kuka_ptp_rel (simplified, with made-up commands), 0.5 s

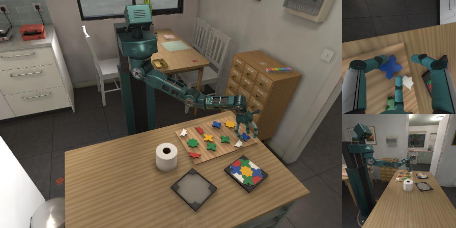R joints -45 66 43 28 -88 81, 543 503 46, 45 17 -88, 71 -66 24, 63, tips 0 -39 153, 35 20 153, -35 20 153. Torso joints 495. Base. Camera 1186 -248 908, -72 29 -64, 35 94 3

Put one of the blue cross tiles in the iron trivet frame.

PTP_REL {A1 -0.30, A2 -1.62, A3 1.00, A4 -0.48, A5 0.77, A6 -0.25}
GRIP(33.0)
SET_thumb({thumb_x 0.0, thumb_y 5.9, thumb_z 0.2})
SET_index({index_x -7.5, index_y -4.2, index_z 0.2})
SET_middle({middle_x 3.6, middle_y -1.3, middle_z 0.3})
